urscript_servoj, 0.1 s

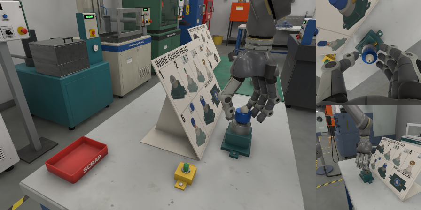R joints 1 50 -67 132 53 58 56, 261 -336 964, 0 0 -100, -99 15 0, 55, tips 0 -40 175, 30 37 178, 0 38 178, -30 37 178. Torso joints 862. Base. Camera 671 30 1236, -33 -83 -46, -93 37 0
servoj([0.0204, 0.8751, -1.1762, 2.2996, 0.9233, 1.0140, 0.9800])
rq_move(163)
set_thumb([0.000, -0.040, 0.175])
set_index([0.030, 0.037, 0.178])
set_middle([0.000, 0.038, 0.178])
set_ring([-0.030, 0.037, 0.178])
set_torso([0.862])
set_base([0.000, 0.000, 0.0000])

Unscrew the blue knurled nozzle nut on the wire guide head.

servoj([-0.0210, 0.9711, -1.2466, 2.2981, 0.9607, 1.1278, 1.3628])
set_middle([0.000, 0.038, 0.179])
